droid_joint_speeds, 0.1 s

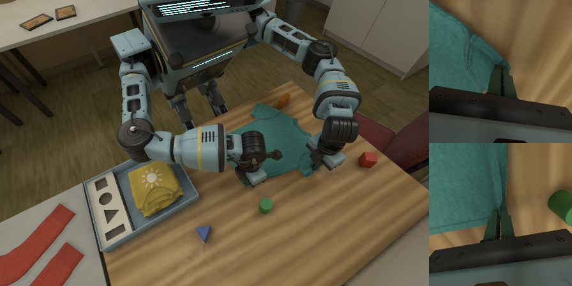R joints 125 25 -92 84 89 -87 -27, 588 -113 765, 1 1 -100, 100 -7 1, 5. L joints 124 13 -89 54 88 -89 -52, 670 119 765, 0 1 -100, 100 -5 0, 3. Torso joints 255. Base. Camera 813 -335 1456, -51 25 -83, 52 85 -6

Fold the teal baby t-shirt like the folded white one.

[0.04, 0.04, 0.01, 0.12, -0.06, 0.01, 0.08, 0.94, 0.07, 0.12, 0.04, 0.27, -0.03, -0.02, 0.15, 0.95, 0.000, 0.000, 0.000, 0.00]
